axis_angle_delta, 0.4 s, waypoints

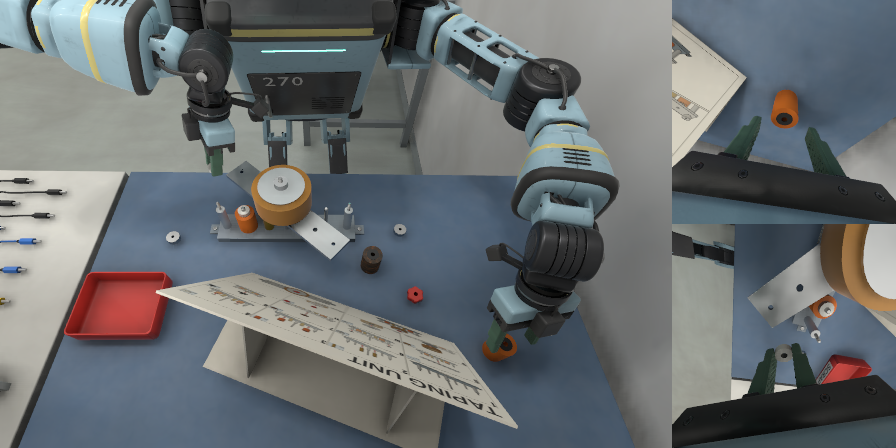R 361 -190 147, 9 -20 -98, 92 40 0, 22. L 724 324 78, 32 4 -95, -11 99 0, 62. Base. Camera 837 -9 652, -53 8 -84, 9 100 4

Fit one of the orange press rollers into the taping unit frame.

right position: 0.0 0.0 0.0; gripper: 0.0
left position: 0.1 -0.1 -3.3; rotation: 0.10 -0.62 -0.78 0.1
base: 0.0 0.0 0.0
